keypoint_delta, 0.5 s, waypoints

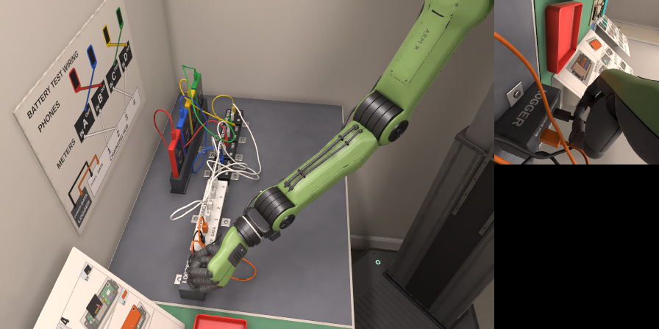R -122 746 406, -90 42 9, -9 1 -100, 0, tips 16 38 106, 20 51 108, 7 45 63, -10 43 56. Base. Camera 824, 0 73 69, 100 0 0

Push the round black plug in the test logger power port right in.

R504511503501501500501501500t503511494i502490493m500500500r500501499 B500500500
